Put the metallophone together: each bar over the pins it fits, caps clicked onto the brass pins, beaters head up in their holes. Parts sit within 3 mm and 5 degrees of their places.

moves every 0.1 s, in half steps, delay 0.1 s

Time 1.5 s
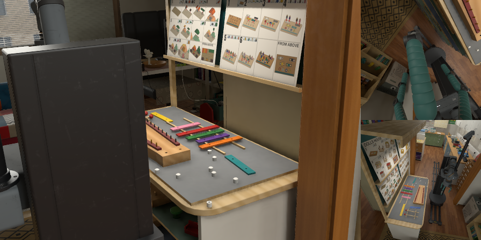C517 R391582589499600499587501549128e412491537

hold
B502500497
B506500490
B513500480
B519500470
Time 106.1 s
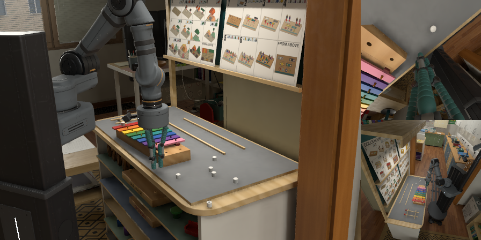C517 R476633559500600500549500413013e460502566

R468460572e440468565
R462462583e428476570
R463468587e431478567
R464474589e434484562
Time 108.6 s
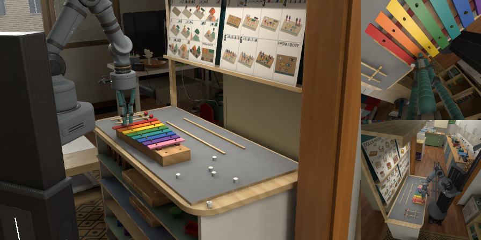C517 R442621636500600500549500413013e419498615

R500510500
R500510500
R500510500
R500510500
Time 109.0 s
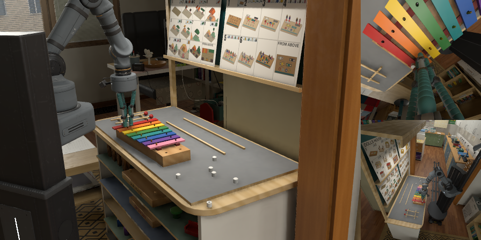C517 R443624636500600500549500413013e421499616

R500510500
R500510500
R500510500
R500512500
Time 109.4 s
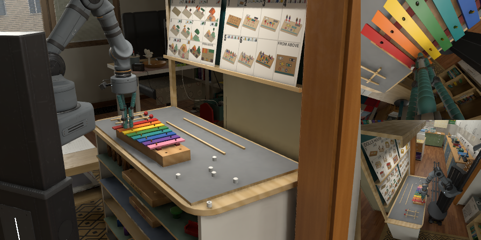C517 R443625636500600500549500413013e421500617

hold
hold
R500504500
R500500500
R500498500
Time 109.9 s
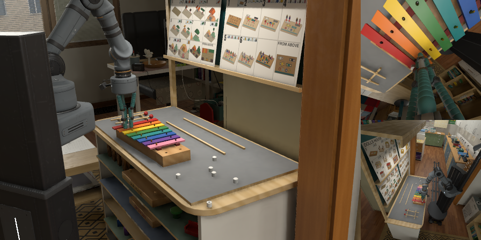C517 R443625636500600500549500413013e421500617

hold
hold
R500498500500500500511
hold
hold
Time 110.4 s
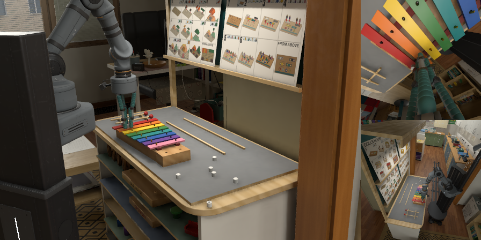C517 R443625636500600500549500413018e421500617

hold
hold
hold
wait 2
R501486499
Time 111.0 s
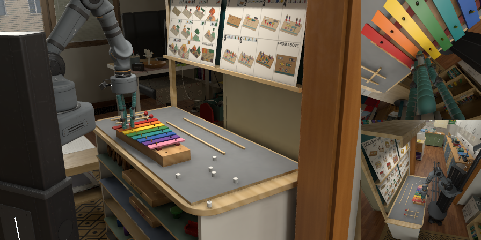C517 R443625636500600500549500413025e421500617

R504474499
R509476495
R520482490
R550486474
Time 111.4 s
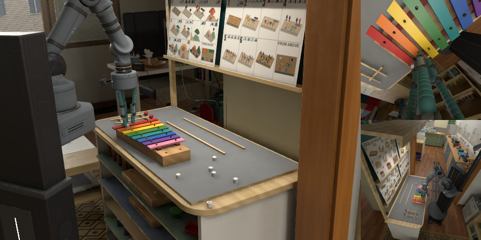C517 R445620635500600500549500413024e420497614

R576486459
R588492448
R588498445
R588502445
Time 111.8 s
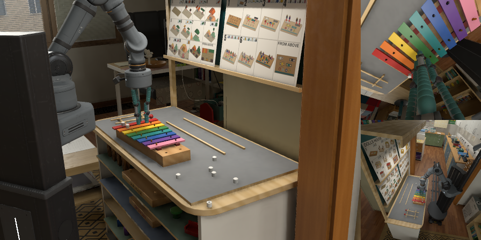C517 R461618626500600500549500413025e429496609

R588506442
R588508440e562520471
R585510439
R583512439
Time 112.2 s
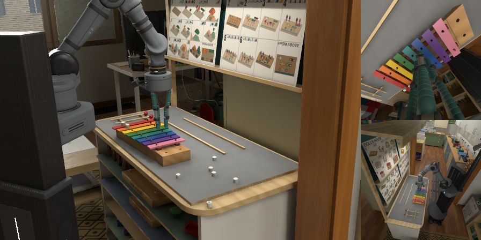C517 R482620612499600500549501413025e447500601

R583516436
R583518436
R580520436
R580522436
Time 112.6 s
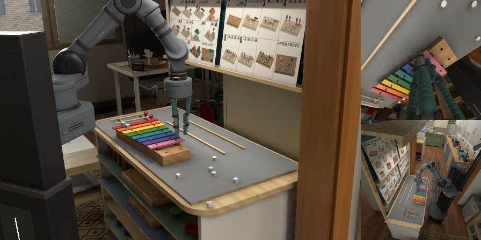C517 R501624598499600500549501413025e462506593

R580524436
R577528436
R576530438
R564528448
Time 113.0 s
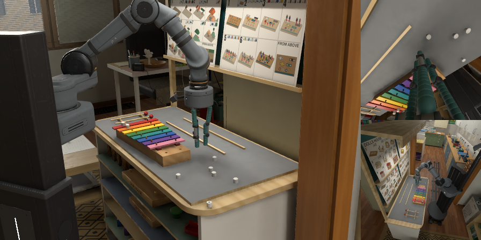C517 R518630584499600500549501413025e477514584

R549522462
R530514476
R518508487
hold
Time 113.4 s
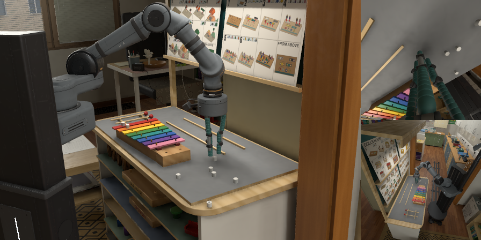C517 R526634578499600500549501413025e484519580

hold
hold
hold
hold
hold
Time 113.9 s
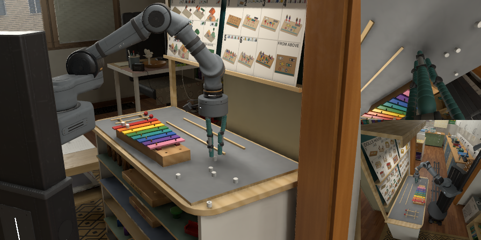C517 R526634578500600500549500413025e483519580

R501502501
R503506503
R501508501
R500510500
R500512500
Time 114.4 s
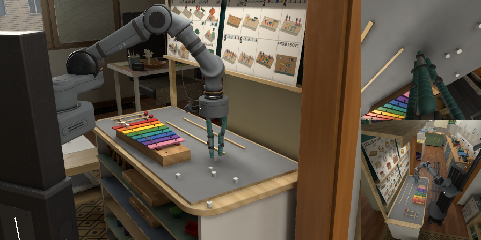C517 R526635578500600500549500413024e484520580

R500512500
R500510500
R500510500
R500510500
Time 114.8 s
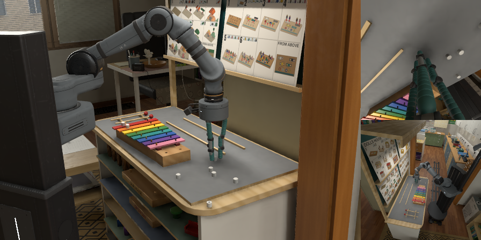C517 R526637578500600500549500413025e485521580

R500508500
R500504500
hold
R500500500
hold
R500500500499498501483
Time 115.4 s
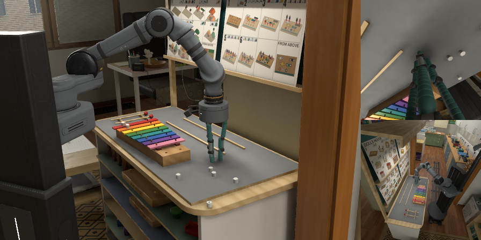C517 R526639578500600500549500413025e485522580

hold
R500500500500500500500
hold
hold
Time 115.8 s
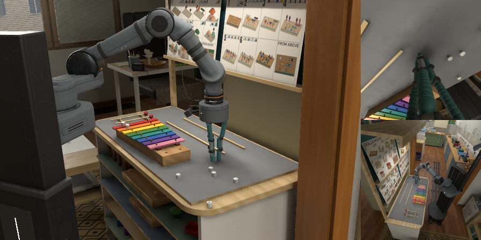C517 R526639578499600500549500413014e486522580

hold
hold
hold
hold
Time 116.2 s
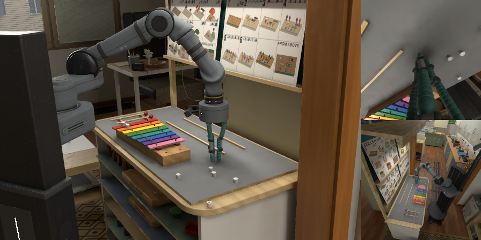C517 R526639578500600500549500413014e486522580

hold
R500488500
R497476503
R487472509
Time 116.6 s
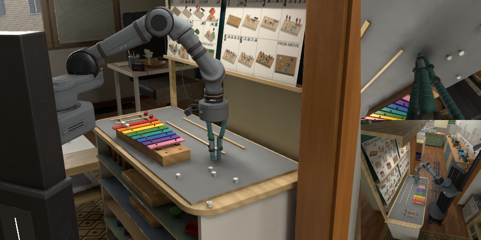C517 R526636578500600500549500413013e484520580

R474470518
R450464534
R429460547
R421462555e428462540
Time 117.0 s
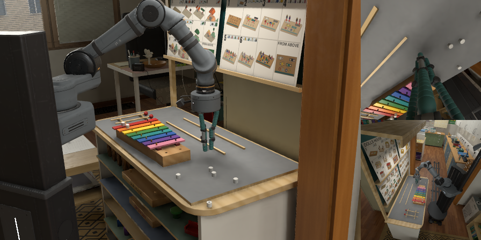C517 R516628585501600500549500413013e475512585

R418468558e428466540
R415476558
R413480556
R413484556
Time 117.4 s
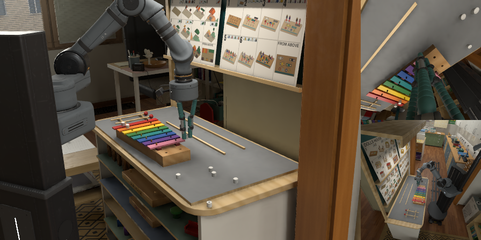C517 R497622598500600500549500413013e458504594

R412488558
R412494558
R412498558
R411500556
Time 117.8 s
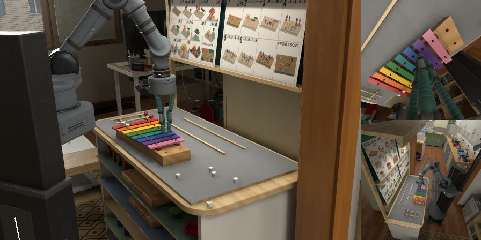C517 R477621610500600499549499413013e444499601

R411502556
R411504556
R414502553501500501500
R425500546
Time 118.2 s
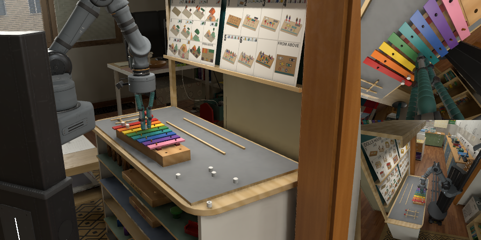C517 R458621622500600499549500413013e430497608

R443498535
R463498522
R481500512
R491500505
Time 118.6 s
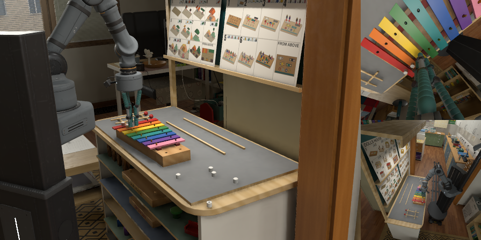C517 R449621627500600500549500413013e424496610

hold
R500500500
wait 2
R500502500
R500506500
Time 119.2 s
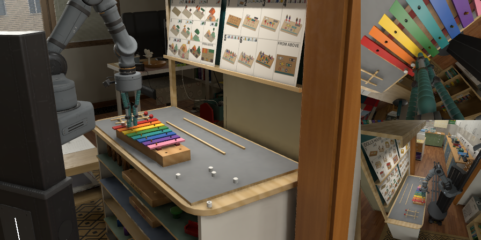C517 R448621628499600500549500413013e424496611

R500510500
R501510501
R500510500
R500510500
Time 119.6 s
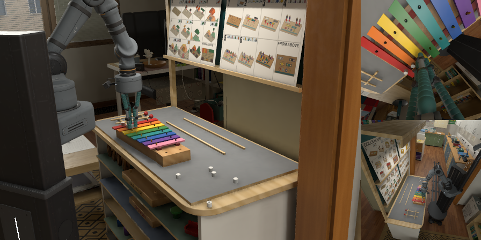C517 R448623628499600500549500413013e425498612

R500510500
R500508500
R500510500
R500510500
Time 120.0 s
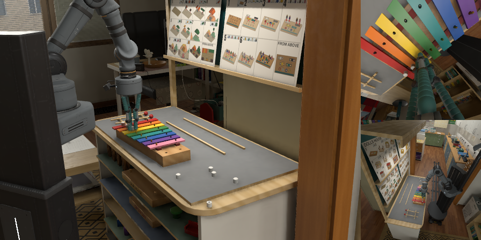C517 R448625628499600500549500413013e426499612

R500510500
hold
hold
R500504500
R500498500
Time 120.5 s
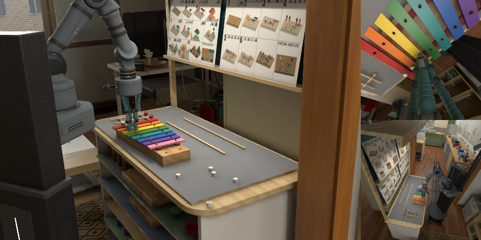C517 R448625628499600500549500413013e426499612

hold
hold
R500498500500500500510
hold
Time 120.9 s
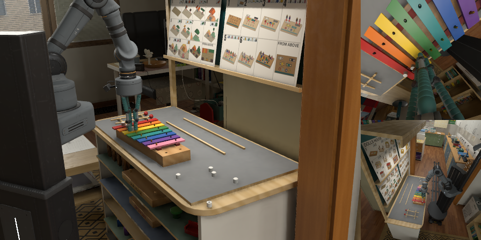C517 R448625628499600500549500413013e426499612

hold
hold
hold
hold
